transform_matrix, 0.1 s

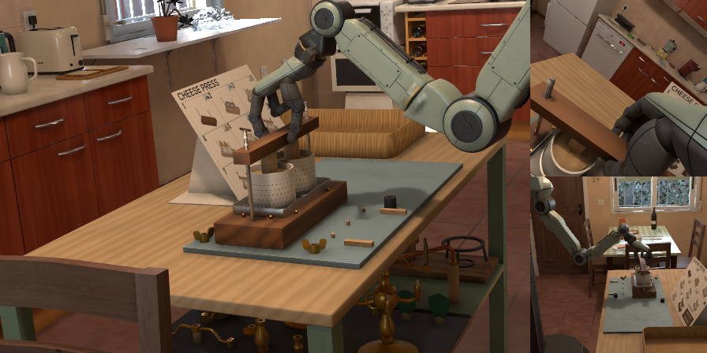R 698 -122 197, 1 0 -100, 99 -11 1, 36, tips 20 28 148, 31 83 150, 8 83 150, -13 51 67. Base. Camera 87 1520 574, 36 -90 -25, -93 -35 -8
matrix: 0.105 0.994 0.008 0.698 0.994 -0.105 0.000 -0.122 0.000 0.008 -1.000 0.197; gripper: 0.036; thumb: 0.020 0.028 0.148; index: 0.031 0.083 0.150; middle: 0.008 0.083 0.150; ring: -0.013 0.051 0.067
base: 0.000 0.000 0.000

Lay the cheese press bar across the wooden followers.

matrix: 0.105 0.994 0.008 0.699 0.994 -0.105 0.000 -0.121 0.000 0.008 -1.000 0.199; gripper: 0.040; thumb: 0.020 0.026 0.148; index: 0.031 0.085 0.150; middle: 0.008 0.085 0.149; ring: -0.013 0.051 0.068
